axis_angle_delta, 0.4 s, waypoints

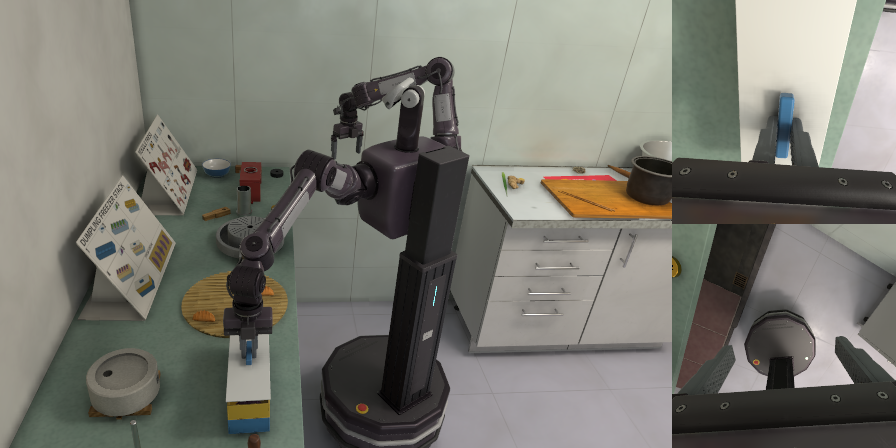R 439 -63 243, 0 0 -100, 0 -100 0, 110. L -229 735 128, -1 1 -100, -49 -87 0, 13. Base. Camera -1107 1190 1055, 68 -54 -50, -59 -80 6

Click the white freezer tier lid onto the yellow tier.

right position: 0.0 0.1 0.0; rotation: -0.67 -0.73 0.12 0.1
left position: 0.0 -0.1 -1.0; rotation: -0.24 0.92 0.30 0.1; gripper: 0.9
